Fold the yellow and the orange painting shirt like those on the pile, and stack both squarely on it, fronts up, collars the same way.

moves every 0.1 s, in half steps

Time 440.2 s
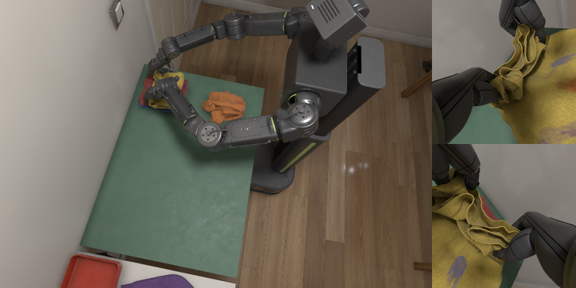C570 R446769430510599500401510494003t513526606i518543606m502542606r489538603l477570592e534714461 L448769398509599496589490456004t515444598i517425607m504429605r490426603l477425592e510713330

hold
R500498500t501515495i499493497m501495497r500501500 L500498503t500495497
R500498500500498503500t500507498i500501500m501503500r499509501l500499500 L494498505t499510503i500505500m500502500r500501500l500501500
R497496500t500495499i501516502m501513500r499519501l500497500 L490496507500500503500t498533507i500505499r500503500l500503500
R497496500500500506500t499488499i500519500m501521499r499523500l500497500 L488496505t499541506m499501501r500504500l500501500
Rt499486499i500518499r500520500 L488496505501500504500t499534503l500501500
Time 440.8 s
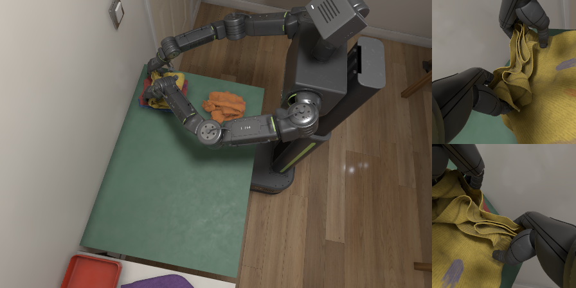C570 R445769430508600500401508493025t513520605i518558607m503557606r488557603l477568592e534714461 L445769399508600496589491456032t513475605i517430606m503431605r490429603l477427592e510713332

R499496499500500506500m500512499r500510499 L487496507t499525499l500501500
R499496499t500496500r501505499l500499500 L488496508t499517498
R497496500501500504500i500501499m500502500 L488496508501500501500t499510499
R497496500501500504500 L490496507501500504500t500502500
R497496500500500506500 L490494507t500498501m500501500r500501500l500502500
